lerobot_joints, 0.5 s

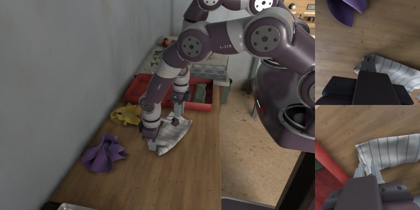R joints -8 48 23 98 1 10 -158, 424 -135 838, 1 1 -100, 25 97 1, 24. L joints -15 58 35 60 4 26 12, 494 63 795, 1 -4 -100, 1 -100 4, 3. Torso joints 777. Base. Camera 297 685 1419, 23 -81 -55, -97 -26 -2
{"right_j1.pos": -8.3, "right_j2.pos": 48.4, "right_j3.pos": 23.4, "right_j4.pos": 97.6, "right_j5.pos": 1.2, "right_j6.pos": 10.1, "right_j7.pos": -158.3, "right_grip.pos": 25, "left_j1.pos": -15.3, "left_j2.pos": 57.6, "left_j3.pos": 34.8, "left_j4.pos": 60.3, "left_j5.pos": 4.4, "left_j6.pos": 26.1, "left_j7.pos": 11.7, "left_grip.pos": 3, "t1.pos": 777.3, "forward.pos": 0.0, "left.pos": 0.0, "turn_left.pos": 0.0}

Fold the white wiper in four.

{"right_j1.pos": -7.2, "right_j2.pos": 43.2, "right_j3.pos": 22.9, "right_j4.pos": 101.3, "right_j5.pos": 1.2, "right_j6.pos": 12.0, "right_j7.pos": -152.1, "right_grip.pos": 37, "left_j1.pos": -16.0, "left_j2.pos": 51.4, "left_j3.pos": 35.5, "left_j4.pos": 64.8, "left_j5.pos": 2.4, "left_j6.pos": 27.2, "left_j7.pos": 16.5, "left_grip.pos": 0, "t1.pos": 777.5, "forward.pos": 0.0, "left.pos": 0.1, "turn_left.pos": 0.0}
